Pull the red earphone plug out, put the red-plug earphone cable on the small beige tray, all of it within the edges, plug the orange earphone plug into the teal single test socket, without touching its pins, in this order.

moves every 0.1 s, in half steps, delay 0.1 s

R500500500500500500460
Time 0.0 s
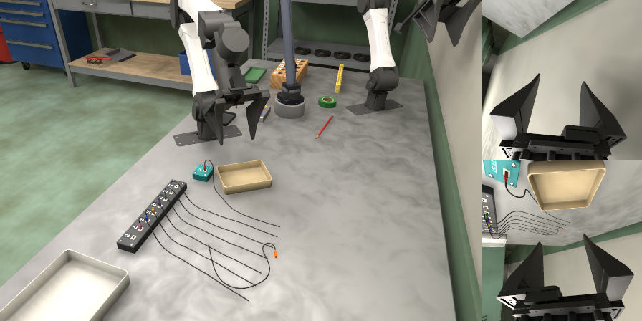C534 R498604427524574438591504541075 L624561473507554416595521522075

R498504507502504501460
R492510515504508501460
R484514525509518502479
R476516534511530501500
R468520542513542501500
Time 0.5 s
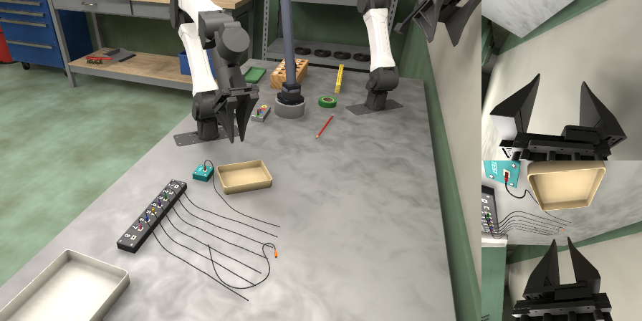C534 R498604428523574437593503538022 L624561473507554416595521522075

R461524548515552502500
R456526552515560502500
R452526551513566503500
R445524550511570501500
R443522549507572502500
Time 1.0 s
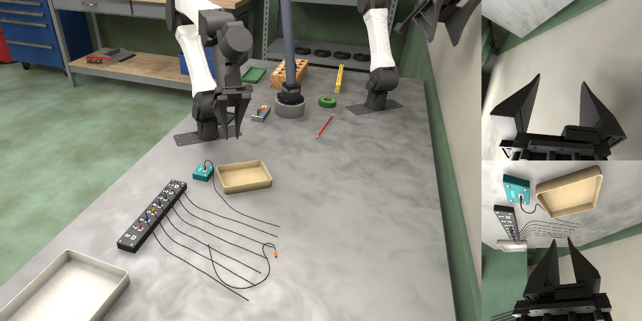C534 R495605433510577437599501517022 L624561473507554416595521522075

R439520548503572503500
R438518544499572504500
R439520534495568504500
R439524521490566501500
R446538509492556500500
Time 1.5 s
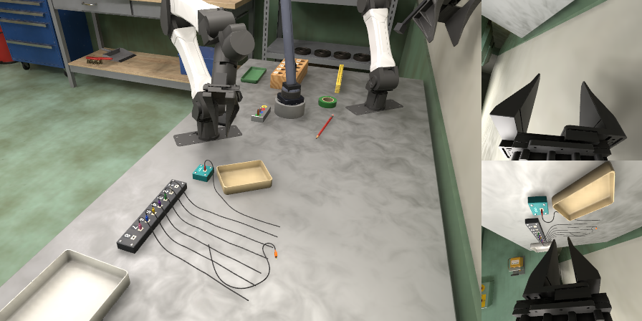C534 R487607438487576436598500481022 L624561473507554416595521522075

R459556501497540503500
R470564496501526504500
R480560489
R489544484
hold
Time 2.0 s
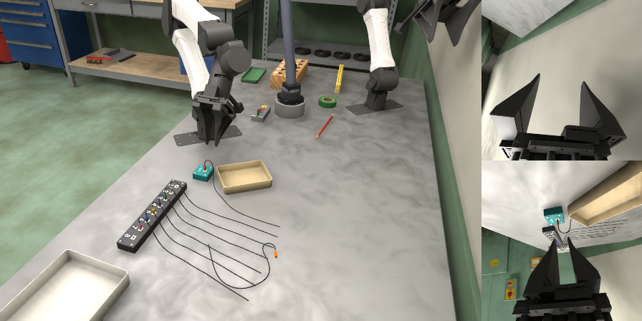C534 R481616440476577441594503465022 L624561473507554416595521522075

hold
hold
hold
R495510495
R489518499
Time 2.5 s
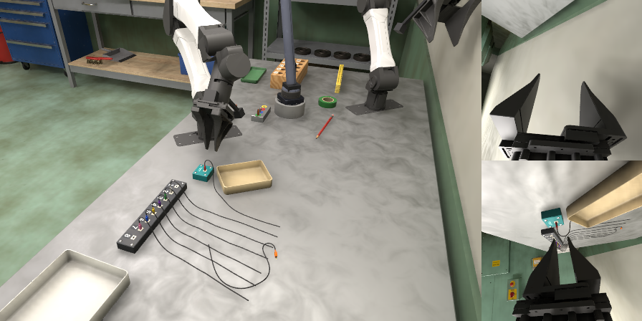C534 R482616438476575439593501465022 L624561473507554416595521522075

R482532497501500502500
R478546489
R478552481
R482552474
R489544468
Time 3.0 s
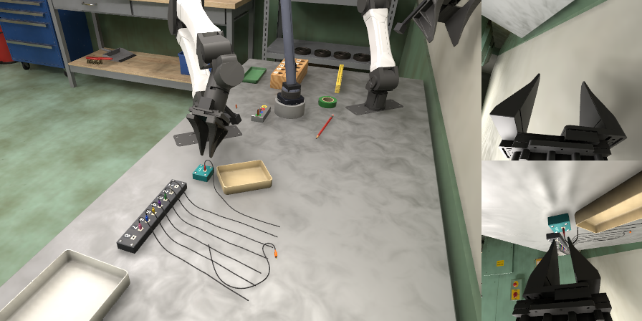C534 R478622438473576441592503462022 L624561473507554416595521522075

R495536466
R500526469
R503520474
hold
hold
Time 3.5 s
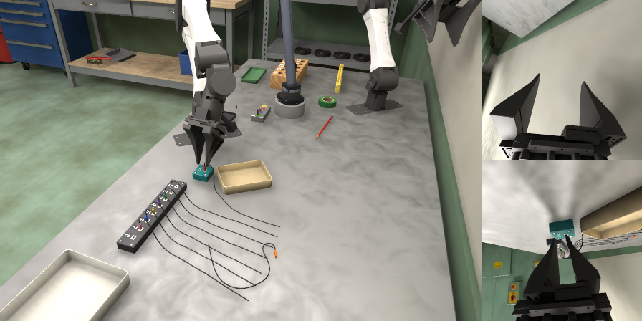C534 R476627435474576441593503463022 L624561473507554416595521522075

R504510484
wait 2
R510492483491496496500
R518478476486496495500
R522476473486494494500
R523474471483494492500
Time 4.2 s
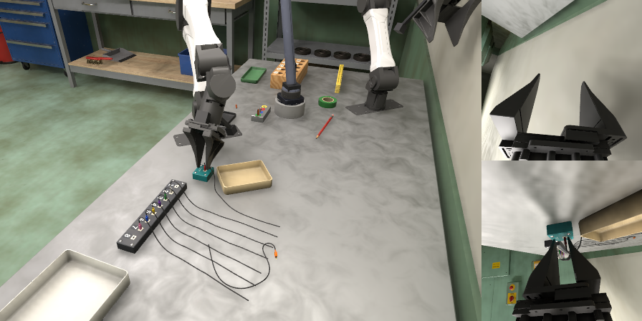C534 R476627434475576440593503465022 L624561473507554416595521522075

hold
hold
hold
R512482482
hold
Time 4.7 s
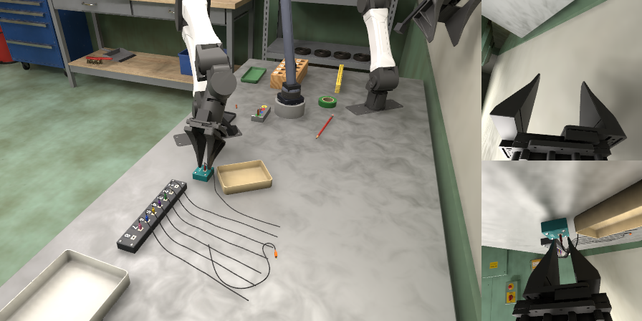C534 R478626433477574437594500466022 L624561473507554416595521522075

hold
R510484485493498496478
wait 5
R507484490495498497500
R505482495498500499500
R505474495
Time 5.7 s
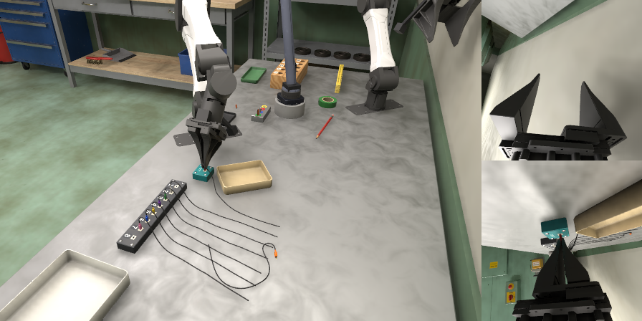C534 R478626433477574437594500466003 L624561473507554416595521522075

R505464496
R505444496
R504424499
R504408499499498498500
R499404502506494498500
R502410508512484499500
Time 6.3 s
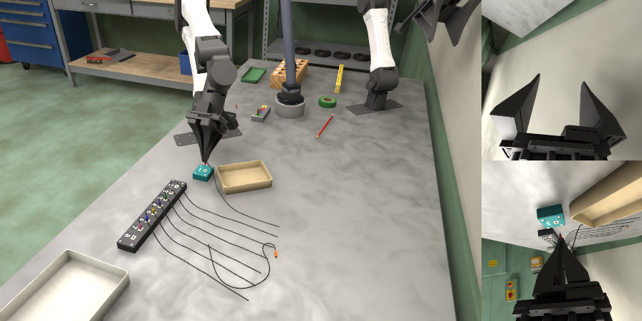C534 R478619431477572435594499466003 L624561473507554416595521522075

R507416510517472495500
R515426510519460495500
R526436511521446492500
R534440511518438491500
R538438508513430488500
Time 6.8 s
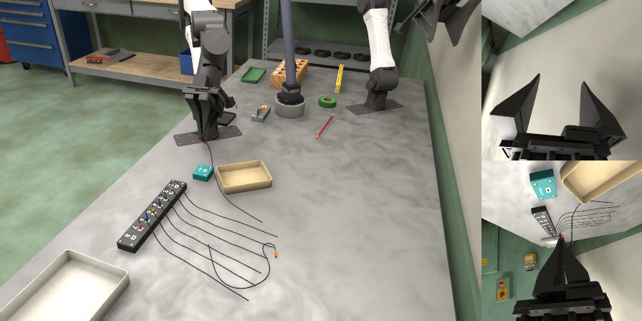C534 R479603430487575435597497477003 L624561473507554416595521522075

R541434505507428488500
R540428503503426487500
R542424501496424487500
R541420499490424486500
R540416501484426488500
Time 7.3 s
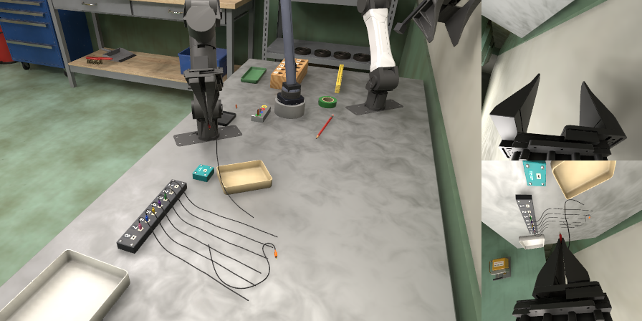C534 R483593429509576436600492504003 L624561473507554416595521522075

R538414502480428487500
R538410504476428488500
R536406502472430489500
R534404503468432488500
R535404505464436489500
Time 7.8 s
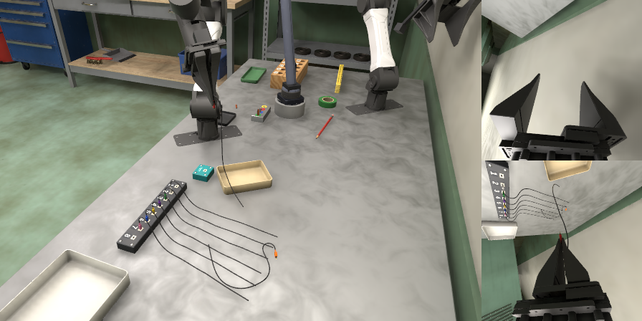C534 R487577427536567435591490540003 L624561473507554416595521522075

R535406505462440490500
R533412507460444490500
R531424506465452493500
R525438508471460493500
R521458507480470495500
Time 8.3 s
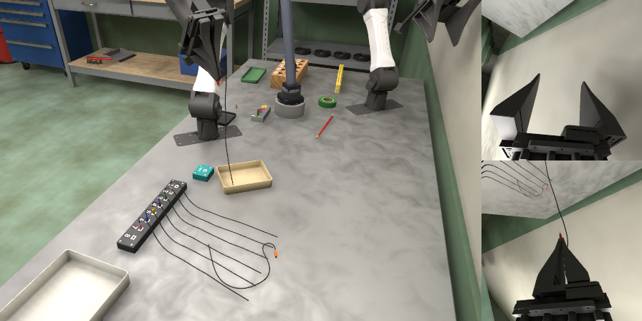C534 R489565426554553435579496562003 L624561473507554416595521522075

hold
R512484507
hold
hold
hold
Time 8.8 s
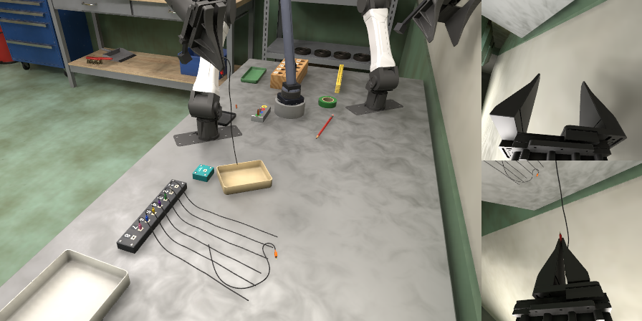C534 R491561426562548437571501570003 L624561473507554416595521522075

hold
hold
hold
hold
hold
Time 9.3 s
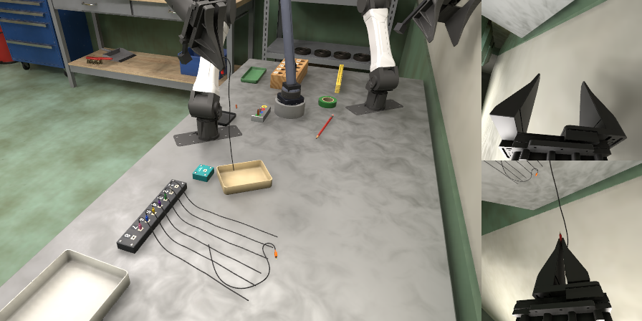C534 R491561426562547437571501571003 L624561473507554416595521522075

hold
hold
hold
hold
hold
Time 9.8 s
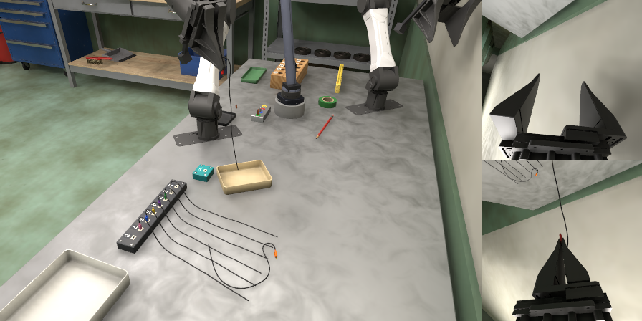C534 R491561426562547437571501571003 L624561473507554416595521522075

hold
hold
hold
hold
hold
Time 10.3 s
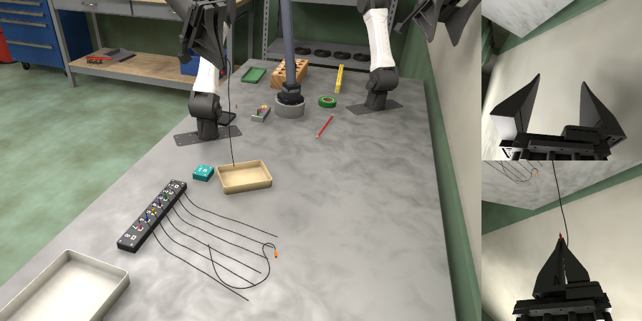C534 R491561426562547437571501571003 L624561473507554416595521522075

hold
hold
hold
hold
hold
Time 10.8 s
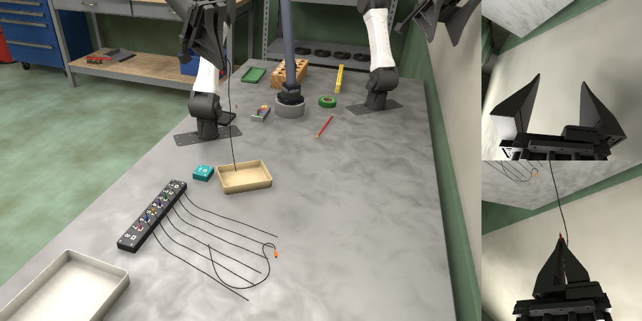C534 R491561426562547437571501571003 L624561473507554416595521522075

hold
hold
hold
hold
hold
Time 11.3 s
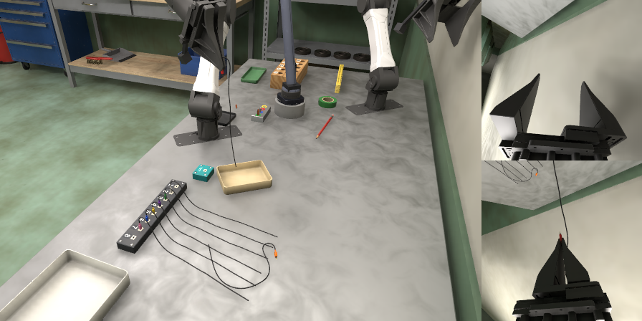C534 R491561426562547437571501571003 L624561473507554416595521522075

hold
hold
hold
hold
hold
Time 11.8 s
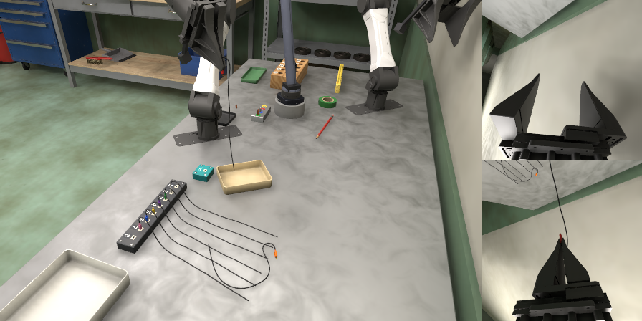C534 R491560426562547437571501571003 L624561473507554416595521522075

hold
hold
hold
hold
hold
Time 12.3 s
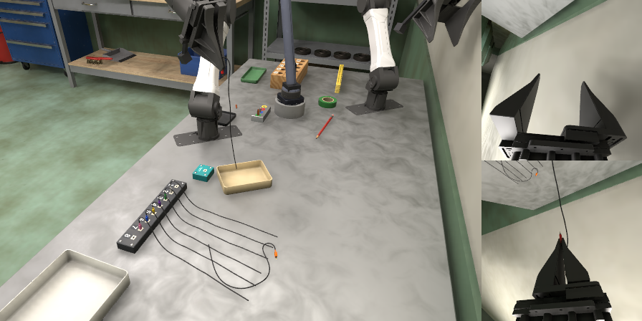C534 R491560426562547437571501571003 L624561473507554416595521522075

hold
hold
hold
hold
hold
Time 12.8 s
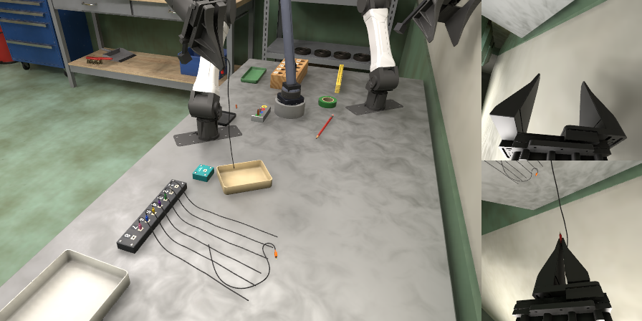C534 R491560426562547437571501571003 L624561473507554416595521522075

R499506498498498499500
R496522495496498499500
R493546490496496501500
R491572484497494503500
R496588478502486508500
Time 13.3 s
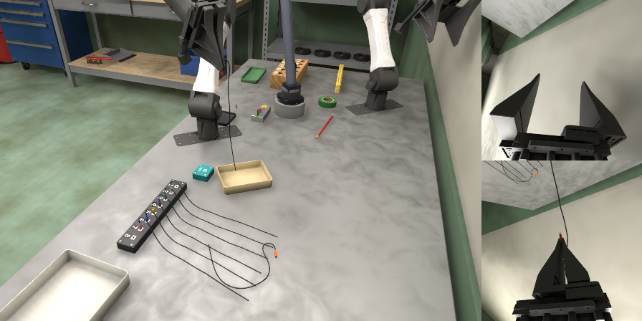C534 R491562426562547437571501571003 L624561473507554416595521522075

R505592474506480515500
R520580476511470524500
R533572478515462531500
R542572486517458539500
R542570493516456543500
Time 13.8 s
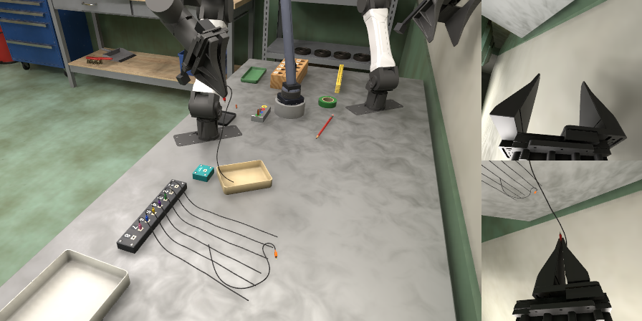C534 R494577424567556451561498579003 L624561473507554416595521522075

R539566499515456546500
R537562504513454546500
R533560507513454546500
R527560513513454546500
R515566525513454546500
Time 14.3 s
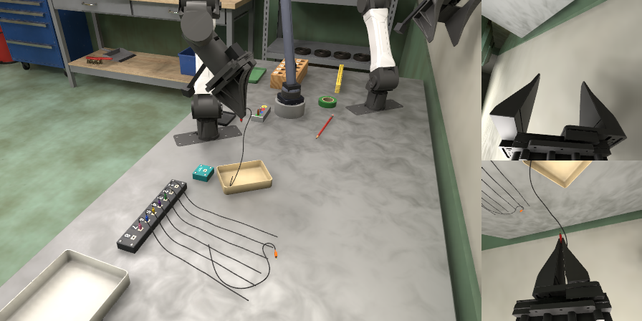C534 R503587424564571472540499592003 L624561473507554416595521522075

R499572535513454548500
R484574546511452549500
R468576550510450551500
R451582547508450552500
R436586539509448554500
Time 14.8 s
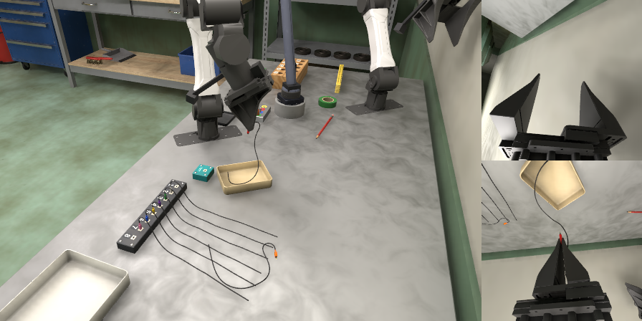C534 R506598429550586493514500599003 L624561473507554416595521522075

R423584513502450551500
R414580489495450551500
R413574477492448548500
R417570471489444544500
R425564463488442539500
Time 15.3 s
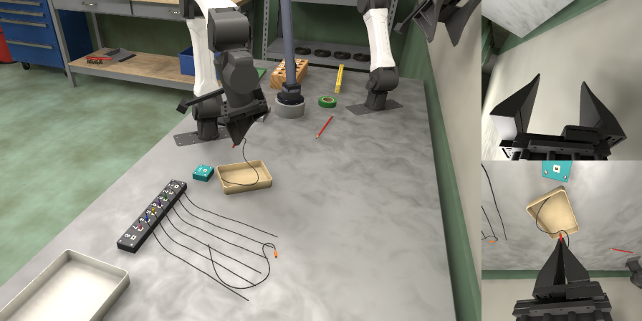C534 R497609432530595503493499600003 L624561473507554416595521522075

R437558459489438534500
R448552456487436528500
R457546456488438524500
R464540460491444519500
R472532466492454515500
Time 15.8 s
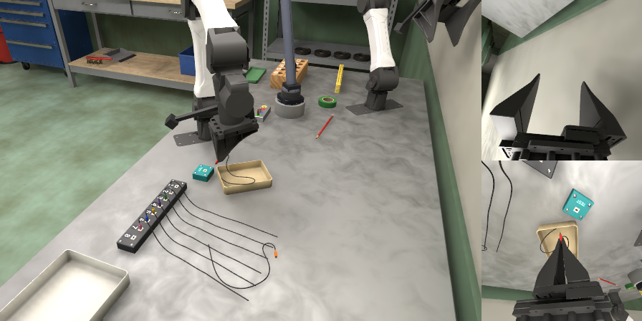C534 R487618428512599505465499594003 L624561473507554416595521522075

hold
R486516481
hold
R492510494499492504500
hold
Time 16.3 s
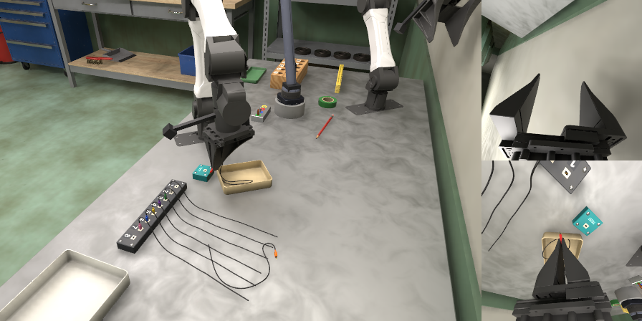C534 R485621424506600503449500586003 L624561473507554416595521522075

R492510500
R489506513503498503500
R483504530504500501500
R475504544
R469504554
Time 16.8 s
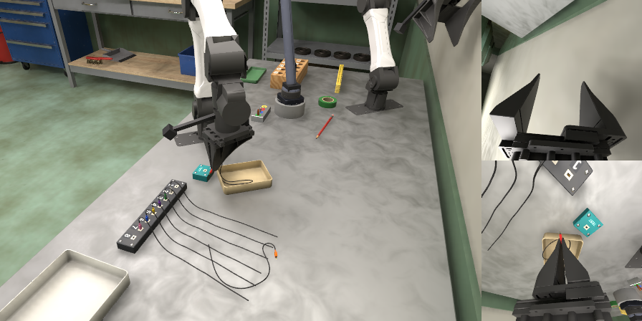C534 R484621424505600503447500585003 L624561473507554416595521522075

R470502556
R473504551
hold
hold
hold
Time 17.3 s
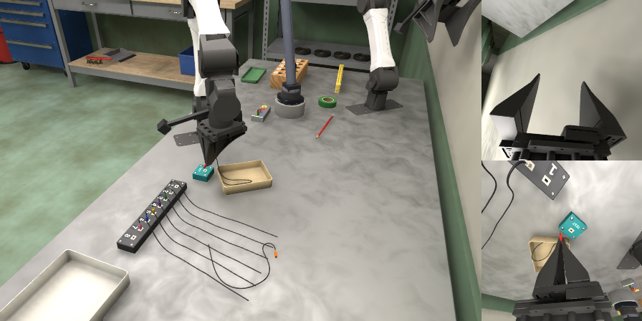C534 R480622431505600503448500586003 L624561473507554416595521522075

R493502512
hold
hold
R512498497499500498500
R529496484497500497500
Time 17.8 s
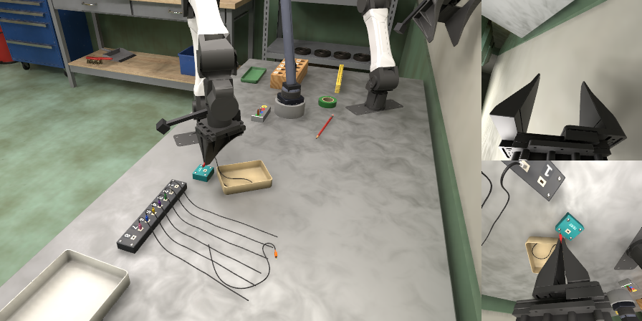C534 R479622432505600504448500585003 L624561473507554416595521522075

R548496478496500495500
R564498476
R576498475
R581502478
R572518488499506496500
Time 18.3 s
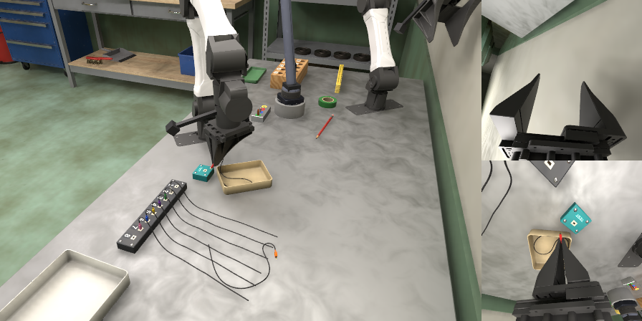C534 R486622430505600504445499584003 L624561473507554416595521522075

R560536498502508499500
R544548500
R532552497502508499500
R522550498
R515544500
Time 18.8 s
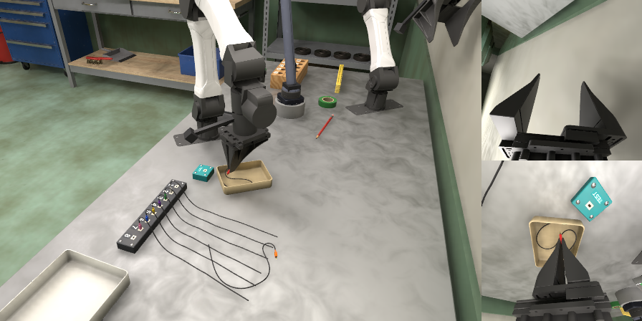C534 R495627430505600505446499584003 L624561473507554416595521522075

R510534499
hold
hold
hold
R507512502499502498519
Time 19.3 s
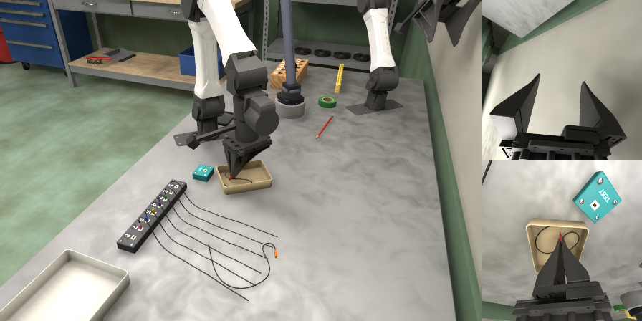C534 R496630430505600505448498585003 L624561473507554416595521522075

hold
hold
R505510503502500499500
R503510503
hold
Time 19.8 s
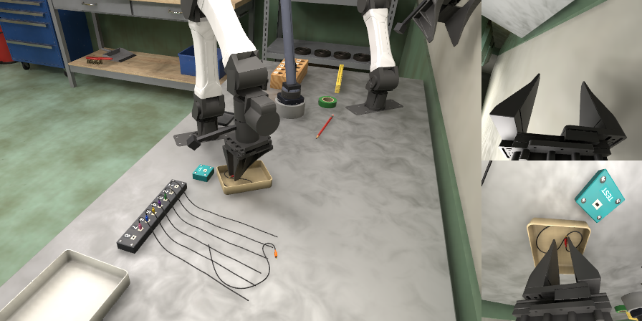C534 R496631429506600504448499585022 L624561473507554416595521522075

hold
hold
hold
hold
hold
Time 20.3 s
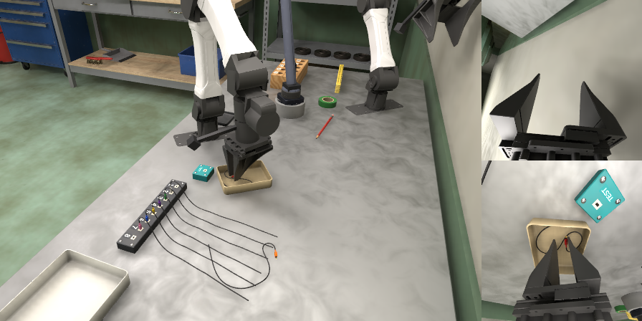C534 R496631430506600504448499585022 L624561473507554416595521522075

hold
hold
hold
hold
hold
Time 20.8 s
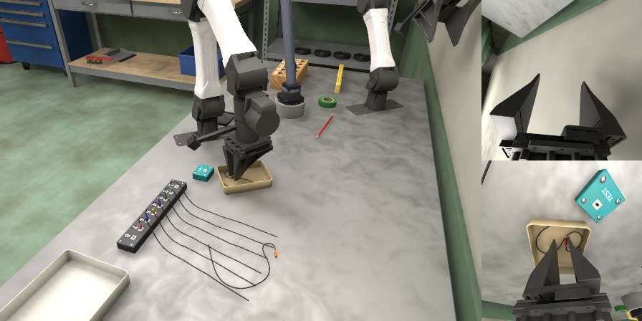C534 R496631430505600504448499585022 L624561473507554416595521522075

R499488496500502500496
R495466491496504501500
R495440489
R494416487
R496396485494508500500
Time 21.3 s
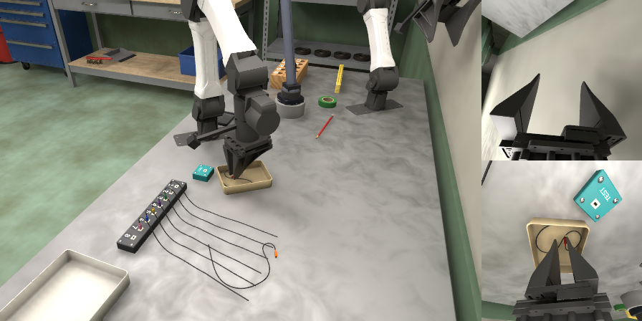C534 R496628429505600504448499586018 L624561473507554416595521522075

R494394485494514500500
R495412481492524500500
R496436472490534501500
R498458461488544501500
R499472452484554500500
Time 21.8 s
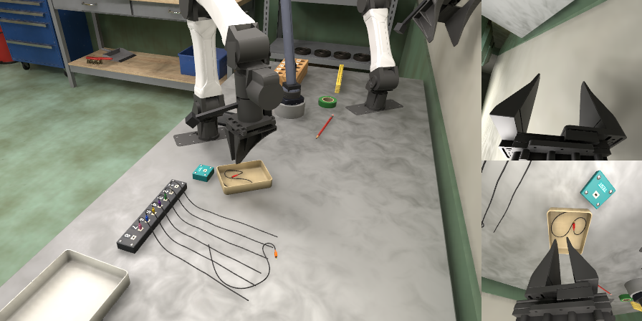C534 R497614424508600497456506589018 L624561473507554416595521522075

R499480444483560498500
R502486439481564497500
R506488432478566494500
R509486429473568493500
R513486426472568489500
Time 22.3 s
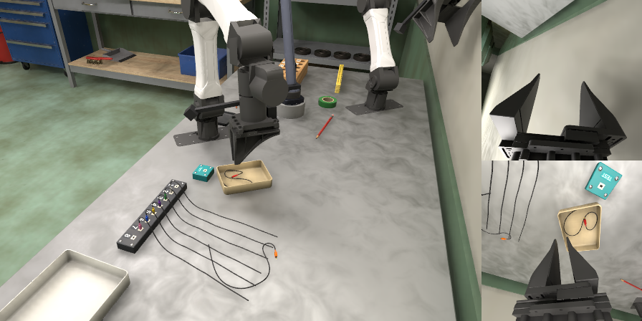C534 R498612417506599488483513598018 L624561473507554416595521522075

R513488426472568489500
R513490428472568487500
R513492428473568485500
R517492427472568483500
R519494426472566481500
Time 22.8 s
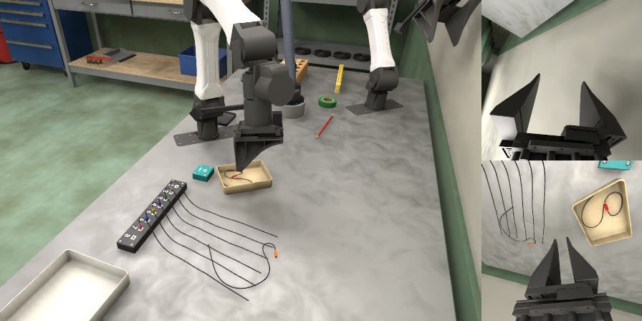C534 R499611410506597477512523597018 L624561473507554416595521522075

R521494426471566479500
R521494426471566477500
R523496425471566477500
R522494423470566475500
R524494421472566473500
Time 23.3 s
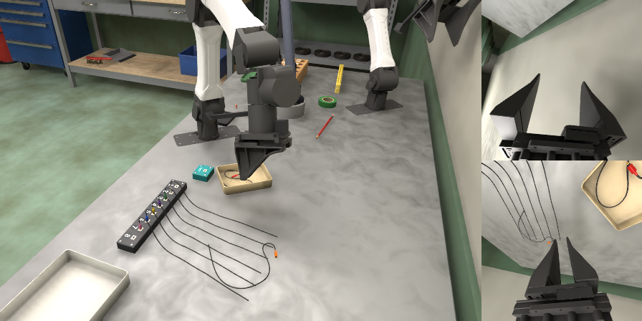C534 R502612401505593464542530585018 L624561473507554416595521522075

R526494420472564473500
R526494420471564471500
R526496420471562469500
R528498422470562467500
R528498420470562467500
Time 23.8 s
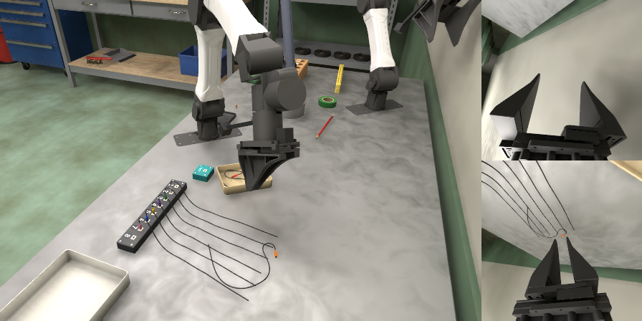C534 R506612391504587451571532562018 L624561473507554416595521522075

R528496420471560464500
R528494415471560462500
R530492415471560462500
R530492413470558460500
R530492413470558460500
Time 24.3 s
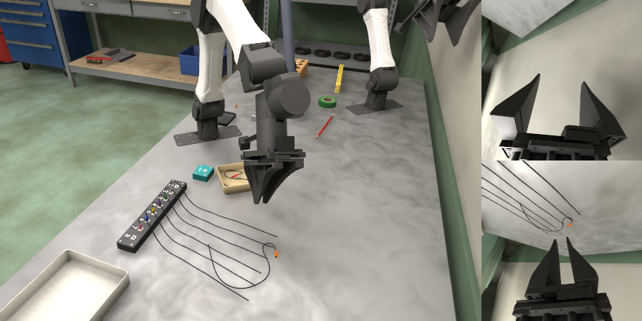C534 R509613383503581442589525539018 L624561473507554416595521522075

R528498415470556460500
R523512425473554462500
R516526437477552463500
R512540447481546468500
R507552459484538473500
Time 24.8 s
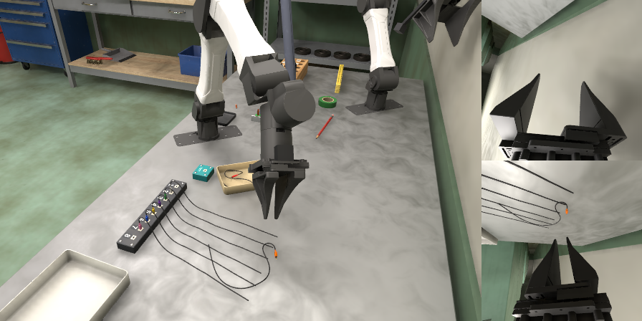C534 R514615373501573431599509511018 L624561473507554416595521522075

R503560472
R498564484
R497550488
hold
R495520489
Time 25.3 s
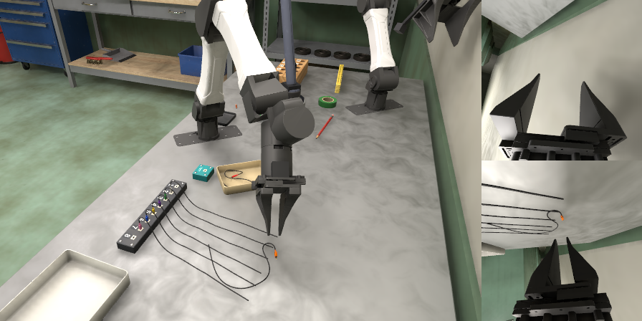C534 R515622370499571429600502501018 L624561473507554416595521522075

hold
R495518495
R503530503502502499500
R513544511504498499500
R516558512503496497500
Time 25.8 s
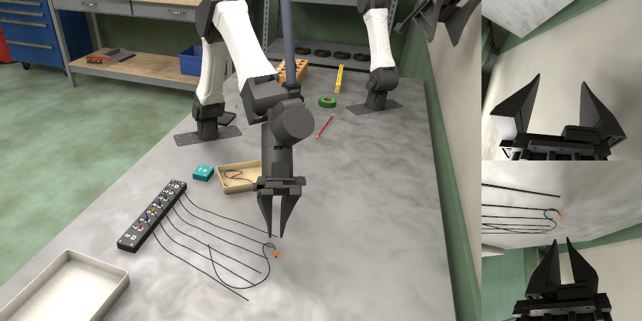C534 R516621369500569428600501501018 L624561473507554416595521522075

R517570510
R514570506501498496500
R515562502
R514546498
hold
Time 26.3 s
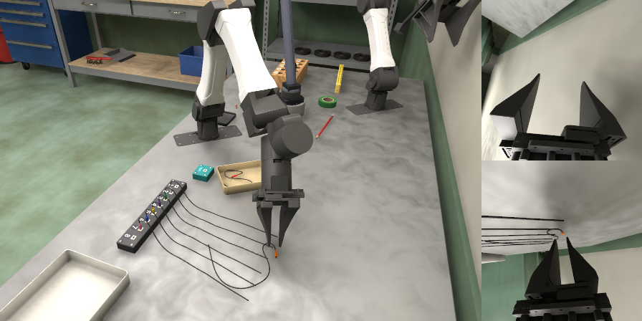C534 R516630371500570429600501502018 L624561473507554416595521522075

R513518496
hold
hold
R505520505
R504524505
R503526503
